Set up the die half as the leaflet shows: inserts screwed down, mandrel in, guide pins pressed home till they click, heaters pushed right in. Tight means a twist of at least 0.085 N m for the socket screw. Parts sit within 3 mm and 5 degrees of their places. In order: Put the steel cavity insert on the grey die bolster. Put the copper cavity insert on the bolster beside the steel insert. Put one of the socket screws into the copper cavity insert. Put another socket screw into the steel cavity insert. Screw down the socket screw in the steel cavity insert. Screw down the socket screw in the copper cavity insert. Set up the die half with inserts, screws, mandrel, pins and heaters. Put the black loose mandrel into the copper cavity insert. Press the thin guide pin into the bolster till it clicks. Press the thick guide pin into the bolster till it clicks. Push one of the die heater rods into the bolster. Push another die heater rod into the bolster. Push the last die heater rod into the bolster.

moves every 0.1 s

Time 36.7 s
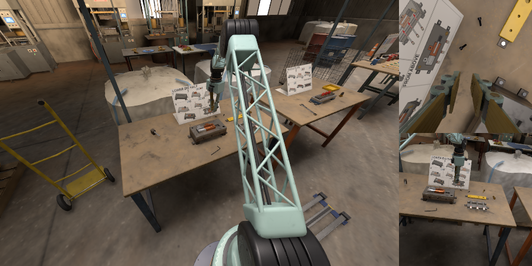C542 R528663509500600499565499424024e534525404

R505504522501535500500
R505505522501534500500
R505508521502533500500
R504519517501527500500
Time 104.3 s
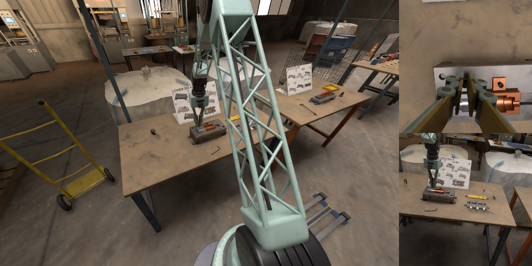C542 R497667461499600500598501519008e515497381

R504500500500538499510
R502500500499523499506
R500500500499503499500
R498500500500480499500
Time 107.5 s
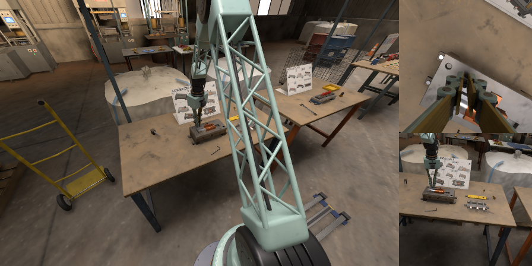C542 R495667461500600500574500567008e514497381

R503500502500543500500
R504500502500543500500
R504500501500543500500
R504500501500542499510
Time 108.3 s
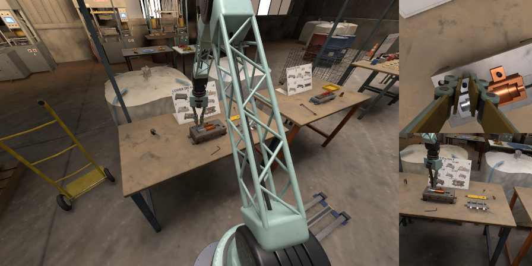C542 R497667461499600500600501504014e515497381

R496500499500459499500
R496500499501456500500
R496500498500457500500
R497500498500458500500
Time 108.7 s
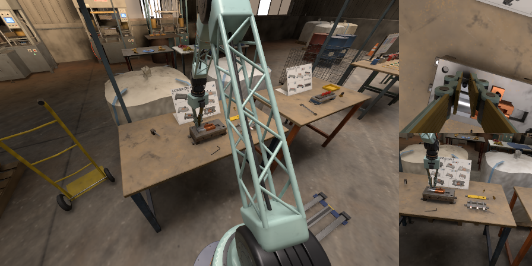C542 R496667461500600500578500562014e514497381

R497500498500459500500
R498500498500473500500
R499499499500490500500
R500500500
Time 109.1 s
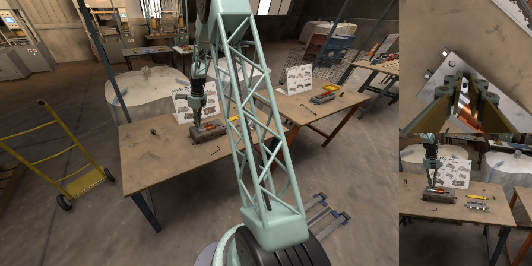C542 R495667460500600500555500584014e514497381

hold
hold
R500500500500500500500
R500500500500500500486
hold
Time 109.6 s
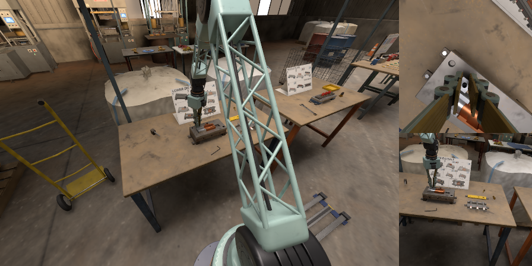C542 R495667460500600500555500584012e514497381

R500500500500508500500
R501500502500524500500
R503500502500537500500
R503500502500542500500
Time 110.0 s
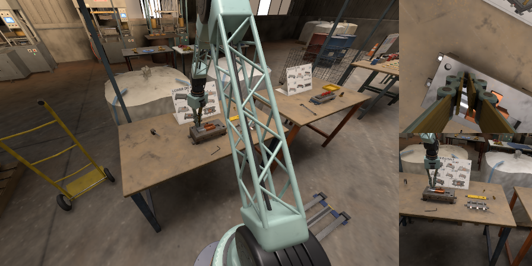C542 R496667461500600500577500564007e514497381

R504500502500543500500
R504500501500543500500
R504500501500543499510
R503500500500532499506
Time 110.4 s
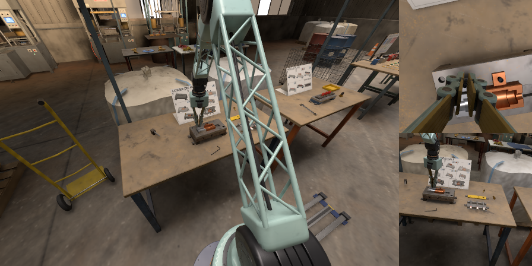C542 R497667461499600500600501505007e515497382

R502500500500516499500
R500500500500493500500
R497500500500472500500
R496500500500460500500
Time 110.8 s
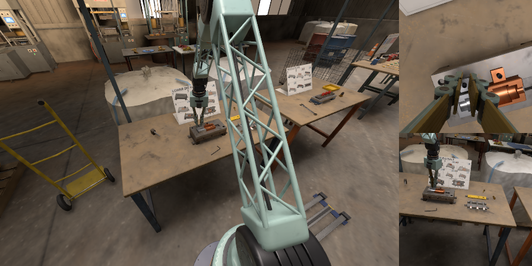C542 R497667461500600500600500509014e515497381

R496500499500457500500
R496500498500457500500
R496500497500458500500
R497500498501458500486
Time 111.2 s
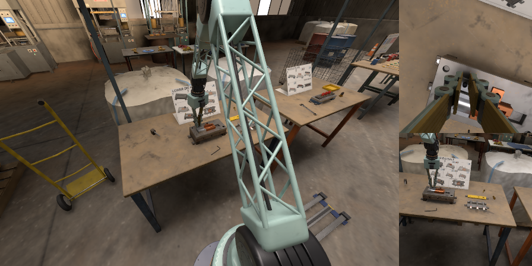C542 R496667460500600500575500566014e514497381

R498500499500470500500
R499500499500488500500
R501500501500511500500
R502500502500529500500
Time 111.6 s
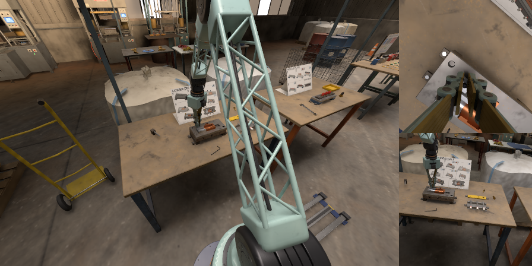C542 R495667460500600500560500580008e514497381

R503500502500540500500
R504500502500543500500
R504500501500543500500
R504500501500543500500
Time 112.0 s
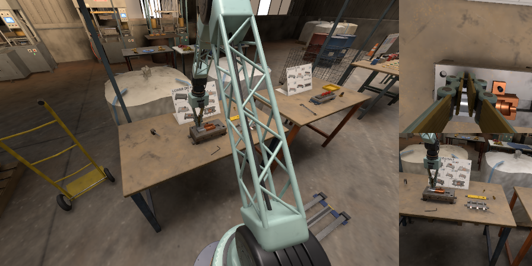C542 R496667461499600500595501531007e515497381

R504500500500541499510
R503500500500527499506
hold
R499500500500487500500
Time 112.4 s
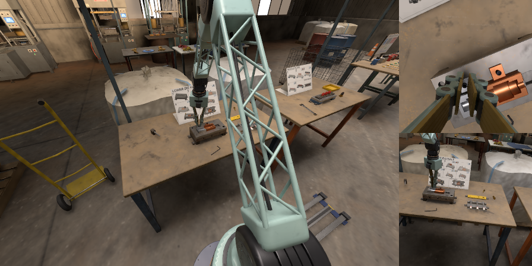C542 R498667461500600500600500491014e515497381

R497500500500468500500
R496500499500458499500
R496500499500456499500
R496500498500457500500
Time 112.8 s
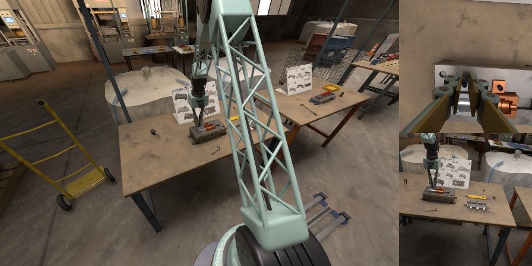C542 R496667461500600500590500544014e514497381

R497500498500458500500
R497500497500460500486
R498500498500475500500
R500500499500494500500
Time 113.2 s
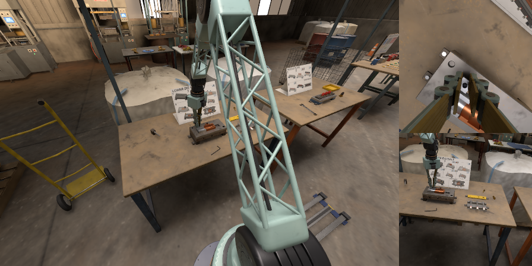C542 R495667460500600500556500583012e514497381

R501500501500517500500
R502500502500534500500
R503500503500542500500
R504500502500543500500
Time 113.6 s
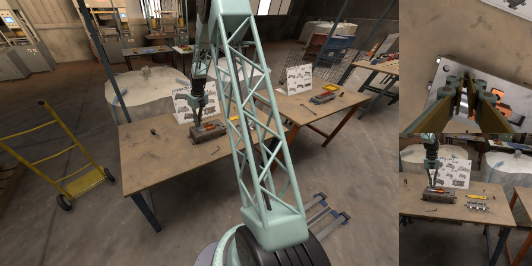C542 R496667461500600500583500555007e514497381

R504500502500543500500
R504500501500542500500
R504500501500537500510
R502500500500523499506
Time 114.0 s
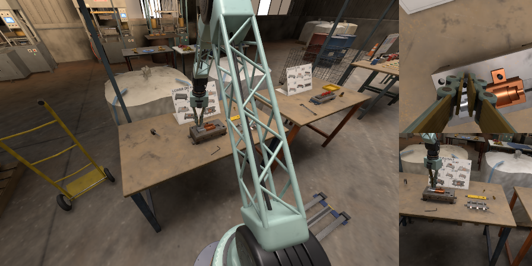C542 R497667461499600500600501498007e515497382

R500500500500503499500
R498500500500480499500
R497500500500464500500
R496500499500458500500
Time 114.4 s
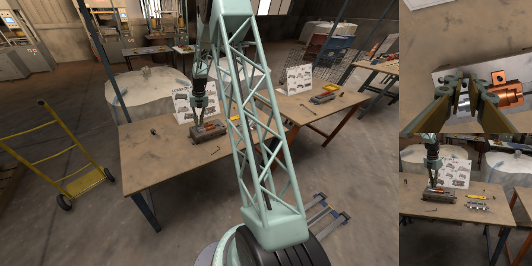C542 R497667461500600500598500518014e515497381

R496500499500457500500
R496500498500457500500
R497500497500457500500
R498500497500464500500
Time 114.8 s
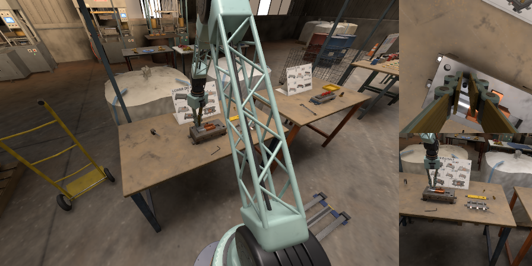C542 R495667460500600500569500573014e514497381

R499500499500480500500
hold
R500500500
hold
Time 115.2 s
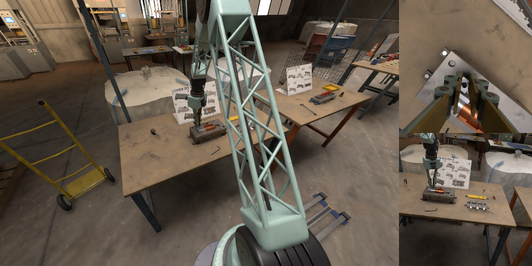C542 R495667460500600500555500584014e513497381

R500500500500500500486
hold
R500500500500507500500
R501500502500523500500
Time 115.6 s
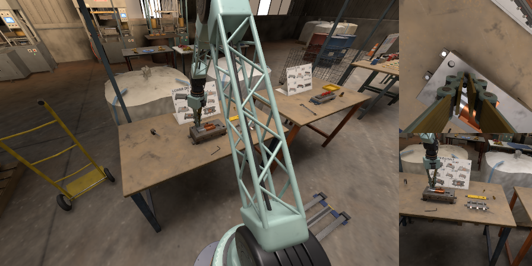C542 R495667460500600500561500579008e513497381

R502500502500537500500
R503500502500542500500
R504500502501543500500
R504500501500543500500
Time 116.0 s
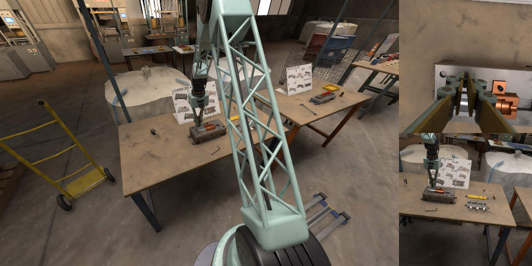C542 R497667461499600500596501530007e515497381

R504500501500543500500
R503500501500533499510
R502500500500517499506
R500500500500496499500
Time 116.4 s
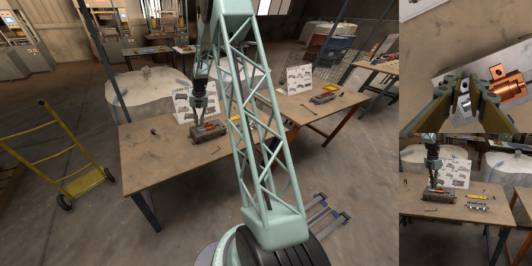C542 R498667461500600500600500492018e515497381

R498500500500475500500
R496500500500461500500
R496500499500457500500
R496500498500457500500
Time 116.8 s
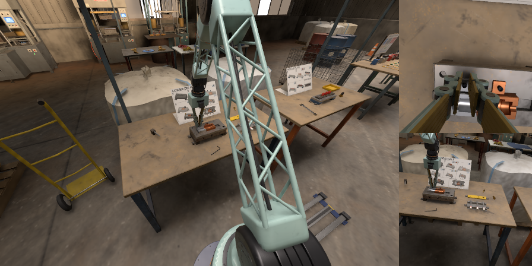C542 R496667461500600500589500545014e515497381

R496500498500457500500
R497500498500457500486
R498500498500469500500
R499499498500486500500
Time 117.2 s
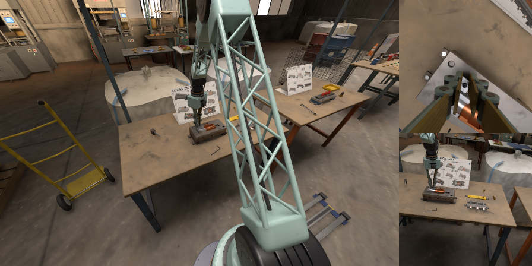C542 R495667460500600500556500583014e514497381

R500500500500508500500
R502501502500527500500
R503500503500539500500
R503500502500543500500
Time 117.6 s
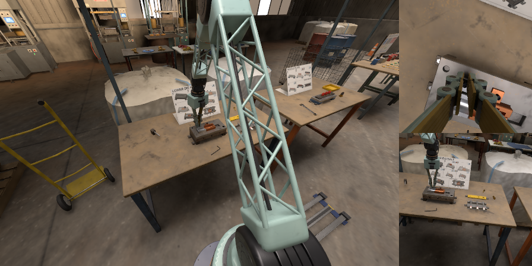C542 R496667461500600500584501554008e514497381

R504500502500543500500
R504500501500543500500
R504500501500542499510
R503500500500529499506
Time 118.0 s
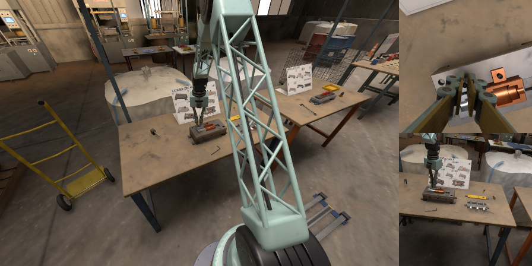C542 R497667461500600500600500496009e515497382

hold
R499500500500489500500
R497500500500469500500
R496500500501459500500
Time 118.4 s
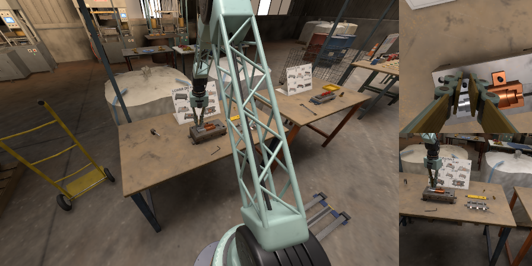C542 R497667461500600500598500520014e515497382

R496500499501457500500
R496500498500457500500
R497500497500457499500
R497500497500460500486
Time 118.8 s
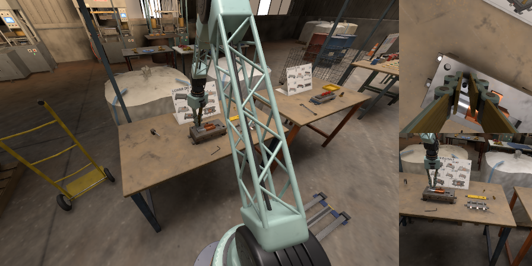C542 R495667460500600500568500574014e514497381

R498499498500474500500
R500500500500492500500
R501500501500514500500
R502500502500532500500
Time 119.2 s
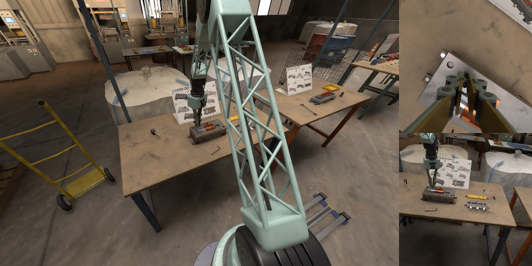C542 R495667460500600500566500575008e514497381

R503500502500541500500
R504500502500543500500
R504500502500544500500
R504500501500543500500
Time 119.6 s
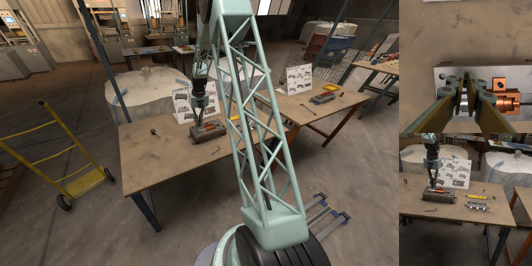C542 R497667461499600500598501520007e515497381

R504500500500539499510
R502500500500524499506
R500500500500505500500
R498500500500482500500
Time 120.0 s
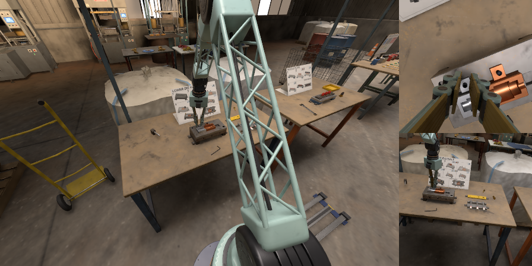C542 R497667461500600500600500496014e515497381

R497500500500465500500
R496500499500458500500
R497500499500457500500
R497500498500457500500
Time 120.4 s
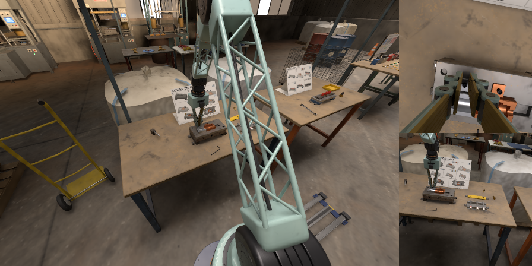C542 R496667461500600500585500553014e514497381

R496500498500458500500
R497500497500463500500
R499500498500478500500
hold
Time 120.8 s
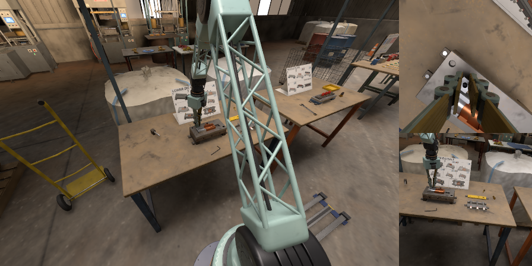C542 R495667460500600500554500584014e514497381

R500500500
hold
R500500500500501500486
hold
R500500501500506500500
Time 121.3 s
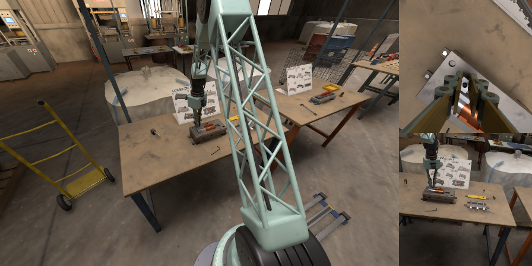C542 R495667460500600500556500583010e514497381

R501500502500521500500
R502500502500535500500
R503500502500542500500
R504500502500542500500
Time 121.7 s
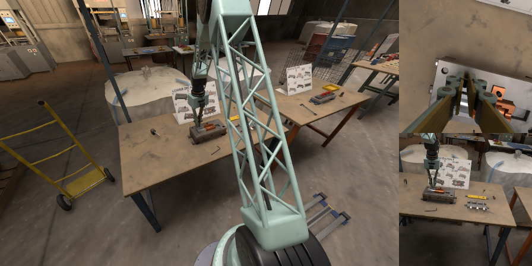C542 R496667461499600500589501546007e514497381

R504500501500543499500
R504500501500543499500
R503500500500535499510
R502500500500519500506
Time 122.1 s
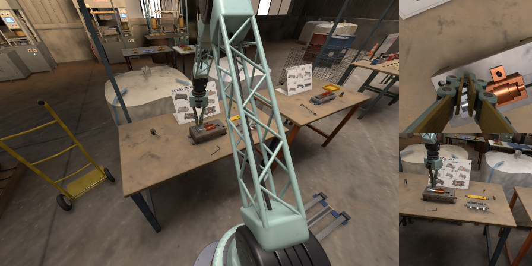C542 R497667461500600500600500493007e515497382

R500500500500498500500
R498500500500476499500
R496500500500462499500
R496500499500457500500
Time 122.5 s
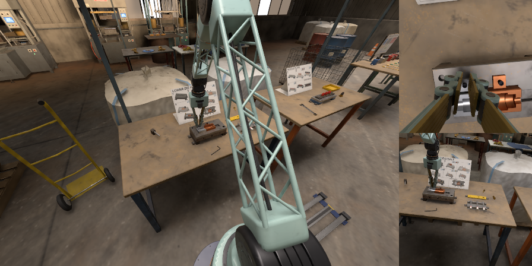C542 R497667461500600500596500529014e515497382

R496500498500457500500
R496500498500458500500
R496500498500458500500
R498500498500467500486
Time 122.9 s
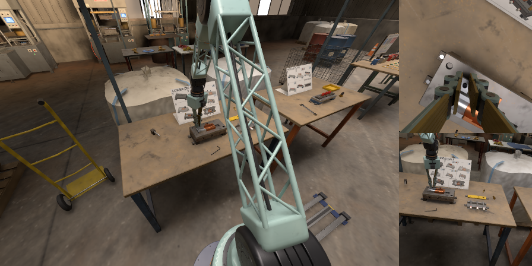C542 R495667460500600500561500579014e513497381

R500500499500484500500
R501500500500506500500
R502500502500526500500
R503500502500538500500
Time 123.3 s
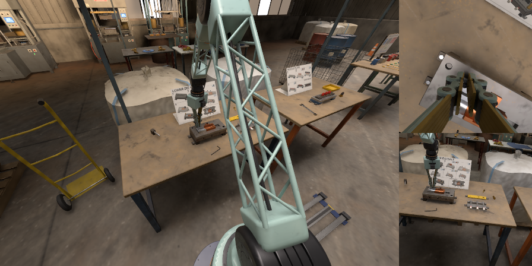C542 R495667461500600500573500568008e514497381

R504500502500543500500
R504500502500544500500
R504500501500543500500
R504500500500542499510
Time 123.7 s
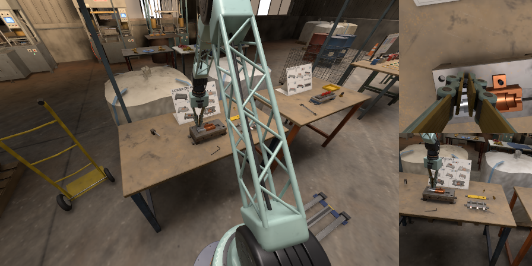C542 R497667461499600500599501511007e515497382

R503500500500531499506
hold
R499500500500491500500
R497500500500471500500
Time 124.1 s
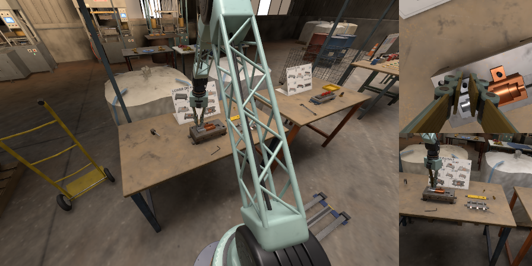C542 R497667461499600500600501502014e515497382

R497500499500459500500
R496500499501457499500
R496500498501457500500
R496499497500457500500
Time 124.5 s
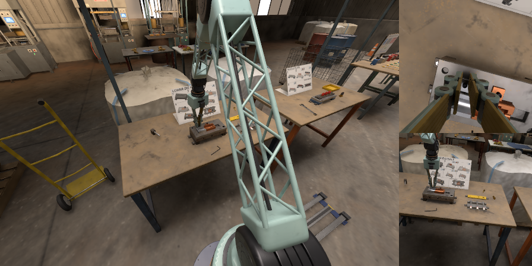C542 R496667461500600500579500561014e514497381

R498500497500459500486
R498500498500472500500
R499500499500490500500
R501500501500512500500
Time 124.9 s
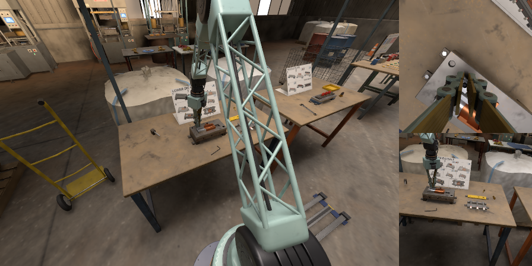C542 R495667460500600500557500582008e514497381

R502500502500531500500
R503500503500541500500
R503500502500543500500
R504500502500543500500
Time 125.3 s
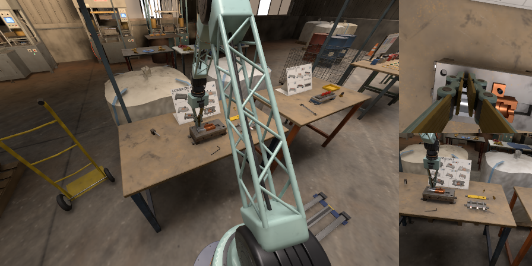C542 R496667461500600500593500537007e514497381

R504500501500543500500
R504500501500540500510
R503500500500526500506
R501500500500507499500
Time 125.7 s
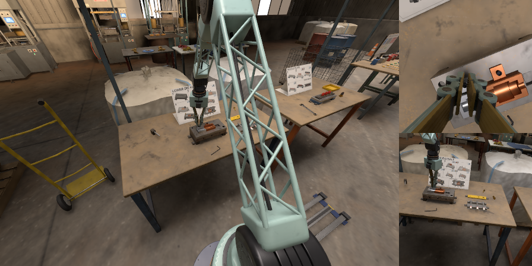C542 R498667461499600500600501491012e515497381

R499500500500484499500
R496500500500467500500
R496500499500458500500
R496500499500457500500
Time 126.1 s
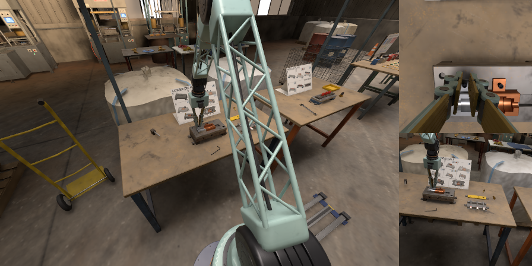C542 R496667461500600500593500538014e515497381

R496500498500457500500
R497500498500457500500
R497500497500461500500
R498500498500477500500
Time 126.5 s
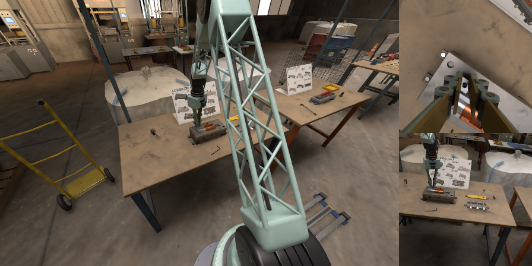C542 R495667460500600500557500582014e514497381

R499500499500492500500
hold
hold
R501500500500501500486
R501500501500504500500
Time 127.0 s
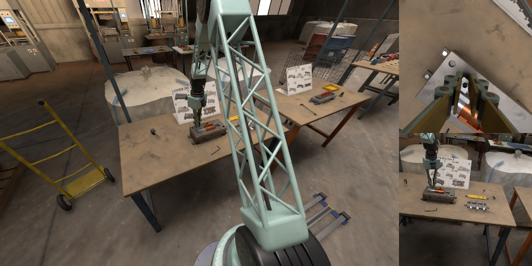C542 R495667460500600500555500583014e514497381

R501500502500518500500
R502500502500533500500
R503500502500541500500
R503500502500542500500
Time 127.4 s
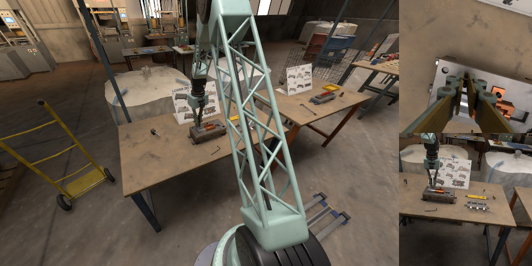C542 R496667461500600500587500548008e514497381

R504500502500542500500
R504500501500543500500
R504500501500538499510
R502500500500523499506
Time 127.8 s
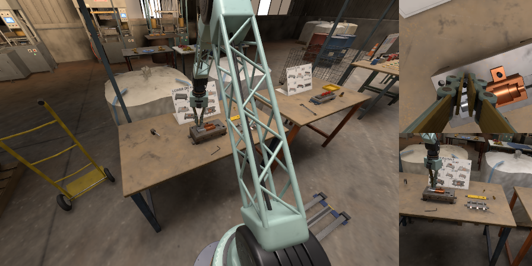C542 R498667461500600500600500493008e515497382

R500500500500503499500
R498500500500480500500
R497500500500464500500
R496500499500457500500
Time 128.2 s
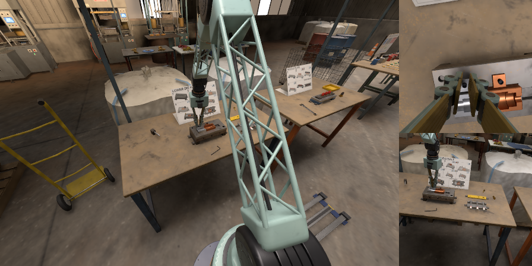C542 R497667461500600500597500526014e515497382

R496500498500457500500
R496500498500457500500
R497500498500457500500
R498500498500464500486
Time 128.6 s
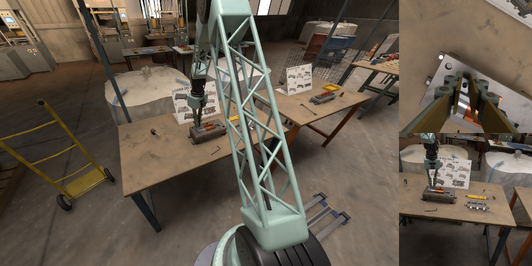C542 R495667460500600500563500577014e514497381

R499500498500480500500
R500500500500501500500
R501500502500523500500
R503500502500537500500
